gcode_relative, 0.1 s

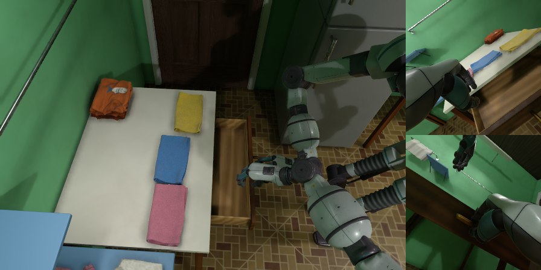R 581 16 698, 86 1 -51, 51 1 86, 0, tips 22 49 152, 31 65 153, 6 63 153. L 655 198 900, 25 -5 -97, -96 15 -26, 25, tips 21 -36 154, 29 -81 155, 6 -80 155. Base. Camera 817 755 1963, 3 -59 -81, -100 -7 1

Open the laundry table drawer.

T1 G91 G1 X-0.7 Y0.2 Z-0.1
